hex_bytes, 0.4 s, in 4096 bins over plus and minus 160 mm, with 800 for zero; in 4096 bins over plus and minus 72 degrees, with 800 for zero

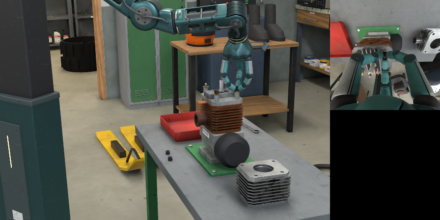R 219 406 1537, 0 100 0, -28 0 -96, 11, tips 0 -14 150, 11 6 151, -13 7 151. Base. Camera 664, -1 30 95, 100 3 0

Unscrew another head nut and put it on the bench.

8047FB8027F97FACA8E5D8007C881C7FF80780F7D0827814800800800
